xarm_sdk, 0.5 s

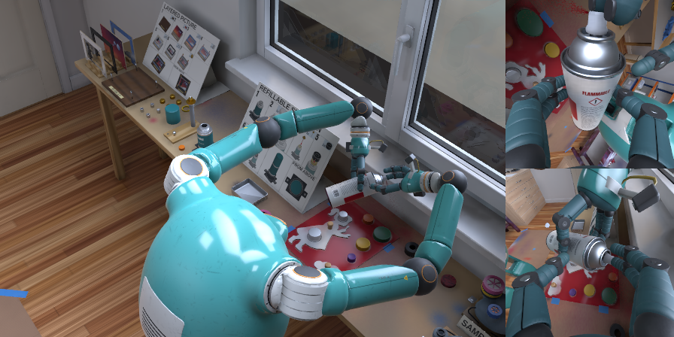R 564 -17 286, -18 86 -48, 98 17 -6, 61, tips 0 -39 145, 12 38 146, -12 40 147. L 527 37 245, -42 -50 -76, -51 -56 65, 59, tips 0 39 145, 12 -37 147, -12 -38 147. Base. Camera -557 -831 1562, 45 58 -68, 78 -62 -1
right.set_servo_cartesian([563.7, -16.9, 286.3, -172.6, -61.0, 93.3])
right.set_gripper_position(410)
right.move_thumb(0.0, -39.1, 145.5)
right.move_index(11.5, 37.7, 146.2)
right.move_middle(-11.5, 39.8, 146.7)
left.set_servo_cartesian([527.4, 37.5, 245.3, 139.3, -1.1, -41.8])
left.set_gripper_position(396)
left.move_thumb(0.0, 38.5, 145.4)
left.move_index(11.5, -36.9, 146.6)
left.move_middle(-11.5, -37.9, 147.0)
base.move(0.0, 0.0, 0.0)

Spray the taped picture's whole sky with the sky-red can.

right.set_servo_cartesian([596.2, -42.6, 295.9, -167.3, -59.5, 89.7])
right.set_gripper_position(431)
right.move_thumb(0.0, -46.1, 145.5)
right.move_index(11.5, 45.7, 146.9)
right.move_middle(-11.5, 24.4, 144.6)
left.set_servo_cartesian([537.7, 22.9, 249.5, 136.9, -2.0, -40.7])
left.set_gripper_position(296)
left.move_thumb(0.0, 3.5, 134.4)
left.move_index(11.5, -8.5, 139.4)
left.move_middle(-11.5, -8.2, 139.6)
base.move(0.0, 0.1, 0.0)
